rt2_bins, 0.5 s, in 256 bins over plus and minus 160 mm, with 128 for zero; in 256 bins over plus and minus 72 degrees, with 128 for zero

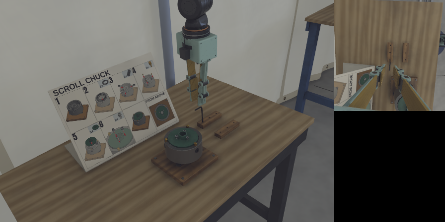R 233 -681 1006, 0 0 -100, 10 99 0, 30. Camera 922 -4 1597, -52 -65 -56, -75 66 -8

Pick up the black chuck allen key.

0 119 130 112 128 134 129 221
